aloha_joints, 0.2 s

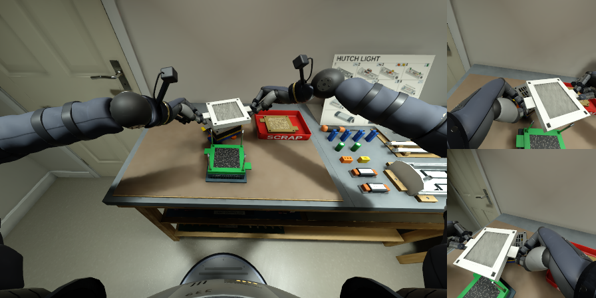R joints 91 53 -85 99 108 -41 39, 575 -96 167, -19 69 -69, 96 26 0, 0, tips 15 39 125, 17 51 125, 7 44 74, -10 40 66, -21 39 59. L joints 93 53 -86 126 51 -57 117, 530 69 166, 18 -69 -70, -96 -26 1, 0, tips 15 -39 125, 17 -52 125, 6 -44 72, -10 -40 65, -21 -39 58. Torso joints 616. Base. Head 0 48. Camera 129 0 466, 67 0 -74, 0 -100 0
[1.615, 0.925, -1.493, 2.204, 0.892, -0.999, 2.045, 0.00, 0.015, -0.039, 0.125, 0.017, -0.052, 0.125, 0.006, -0.044, 0.072, -0.010, -0.040, 0.065, -0.021, -0.039, 0.058, 1.591, 0.926, -1.492, 1.723, 1.893, -0.712, 0.689, 0.00, 0.015, 0.039, 0.125, 0.017, 0.051, 0.125, 0.007, 0.044, 0.074, -0.010, 0.040, 0.066, -0.021, 0.039, 0.059, 0.616, 0.000, 0.000, 0.000, -0.002, 0.837]

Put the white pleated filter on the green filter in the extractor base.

[1.631, 0.986, -1.476, 2.237, 1.019, -0.932, 1.925, 0.00, 0.015, -0.041, 0.124, 0.017, -0.050, 0.125, 0.006, -0.044, 0.073, -0.010, -0.040, 0.065, -0.021, -0.039, 0.058, 1.668, 1.017, -1.550, 1.926, 1.708, -0.689, 1.001, 0.00, 0.015, 0.042, 0.124, 0.016, 0.052, 0.126, 0.007, 0.044, 0.074, -0.010, 0.040, 0.066, -0.021, 0.039, 0.059, 0.616, 0.000, 0.000, 0.000, -0.003, 0.837]
